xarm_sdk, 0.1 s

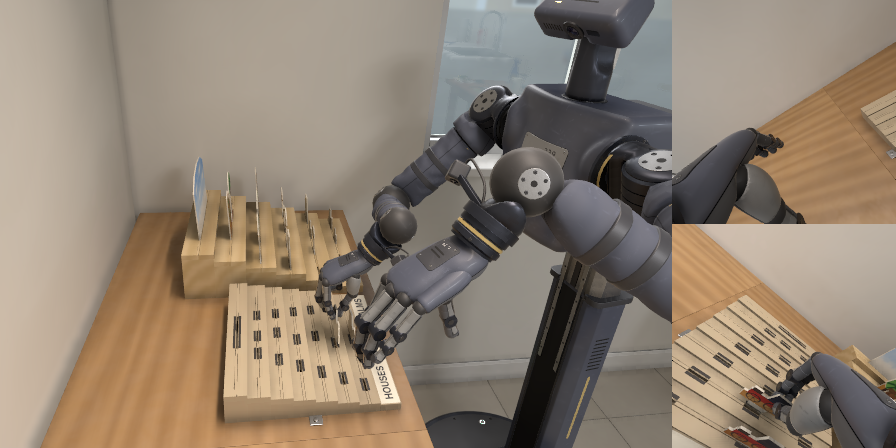R 509 -32 916, 6 -1 -100, 99 -16 6, 0, tips 15 39 124, 23 52 125, 6 52 124, -10 43 56, -22 42 51. L 557 353 1163, 0 0 -100, -100 0 0, 96, tips 15 12 123, 21 -106 124, 4 -106 125, -13 -107 122, -28 -104 102. Base. Camera 807 781 1549, -30 -84 -45, -95 31 6
right.set_servo_cartesian([508.8, -31.8, 916.4, 176.3, 0.2, 81.0])
right.set_gripper_position(0)
right.move_thumb(15.0, 38.8, 123.6)
right.move_index(23.0, 51.8, 125.1)
right.move_middle(5.9, 52.2, 124.2)
right.move_ring(-10.1, 43.5, 55.7)
right.move_little(-22.0, 41.9, 50.6)
left.set_servo_cartesian([556.6, 352.6, 1163.1, 179.9, 0.0, -90.0])
left.set_gripper_position(850)
left.move_thumb(15.1, 12.0, 123.1)
left.move_index(21.1, -105.7, 124.2)
left.move_middle(4.0, -106.2, 125.3)
left.move_ring(-12.5, -106.9, 121.5)
left.move_little(-28.1, -104.4, 102.2)
base.move(0.0, 0.0, 0.0)

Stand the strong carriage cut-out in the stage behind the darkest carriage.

right.set_servo_cartesian([508.8, -33.0, 909.9, 176.4, 0.0, 81.0])
right.move_thumb(17.3, 53.8, 117.6)
right.move_index(21.1, 43.6, 121.6)
right.move_middle(5.3, 47.0, 121.5)
right.move_ring(-10.4, 42.8, 55.9)
right.move_little(-21.6, 41.9, 50.5)
left.set_servo_cartesian([556.6, 352.4, 1163.2, 179.9, 0.0, -90.0])
base.move(0.1, 0.0, 0.0)
